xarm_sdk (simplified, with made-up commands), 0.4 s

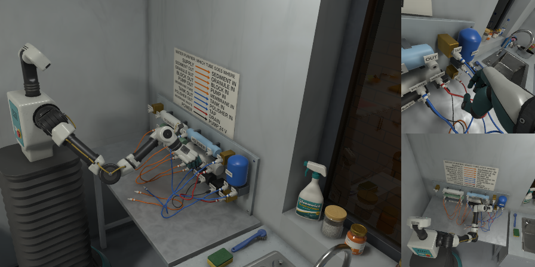R 539 -529 1051, 32 7 -95, 35 -94 5, 5, tips 17 32 107, 18 62 108, 7 44 74, -10 40 66, -21 39 59. Base. Camera -432 -1691 1970, 59 68 -44, 77 -64 5
arm.set_servo_cartesian([538.8, -529.2, 1051.3, 177.1, -18.8, 21.2])
arm.set_gripper_position(48)
arm.move_thumb(17.4, 32.3, 106.6)
arm.move_index(18.1, 61.6, 107.6)
arm.move_middle(6.7, 43.7, 74.1)
arm.move_ring(-9.6, 40.4, 65.7)
arm.move_little(-21.4, 39.1, 59.4)
base.move(0.0, 0.0, 0.0)

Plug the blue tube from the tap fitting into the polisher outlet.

arm.set_servo_cartesian([505.3, -480.1, 1015.2, 171.9, -13.0, 50.6])
arm.set_gripper_position(50)
arm.move_thumb(17.4, 32.2, 106.3)
arm.move_index(17.7, 61.5, 107.6)
arm.move_middle(6.6, 43.3, 74.0)
arm.move_ring(-9.6, 40.4, 65.4)
arm.move_little(-20.9, 39.3, 58.9)
base.move(0.1, 0.0, 0.0)
